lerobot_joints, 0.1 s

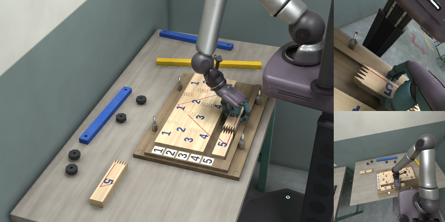R joints -4 55 33 119 -17 49 -140, 230 155 39, -1 -1 -100, -99 -16 1, 36, tips 15 22 124, 24 72 126, 6 72 125, -10 42 56, -22 42 51. Torso joints 785. Base. Camera -317 1562 1148, 41 -70 -59, -87 -49 -2
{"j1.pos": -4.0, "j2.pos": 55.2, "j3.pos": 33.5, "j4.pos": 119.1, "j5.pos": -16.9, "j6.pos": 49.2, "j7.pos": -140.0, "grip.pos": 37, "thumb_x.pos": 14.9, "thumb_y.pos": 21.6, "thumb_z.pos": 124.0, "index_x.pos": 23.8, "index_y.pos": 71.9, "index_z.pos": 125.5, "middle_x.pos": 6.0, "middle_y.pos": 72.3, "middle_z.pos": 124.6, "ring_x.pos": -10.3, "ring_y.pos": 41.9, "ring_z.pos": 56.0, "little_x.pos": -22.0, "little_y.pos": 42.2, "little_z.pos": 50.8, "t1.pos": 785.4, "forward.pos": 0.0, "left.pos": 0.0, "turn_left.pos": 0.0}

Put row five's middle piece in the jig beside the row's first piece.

{"j1.pos": -4.9, "j2.pos": 55.6, "j3.pos": 33.7, "j4.pos": 118.7, "j5.pos": -16.7, "j6.pos": 49.1, "j7.pos": -139.4, "grip.pos": 21, "thumb_x.pos": 19.6, "thumb_y.pos": 60.4, "thumb_z.pos": 108.0, "index_x.pos": 21.7, "index_y.pos": 50.0, "index_z.pos": 119.4, "middle_x.pos": 5.3, "middle_y.pos": 53.3, "middle_z.pos": 117.6, "ring_x.pos": -10.1, "ring_y.pos": 41.8, "ring_z.pos": 56.2, "little_x.pos": -21.7, "little_y.pos": 42.2, "little_z.pos": 50.7, "t1.pos": 785.4, "forward.pos": 0.0, "left.pos": 0.0, "turn_left.pos": 0.0}
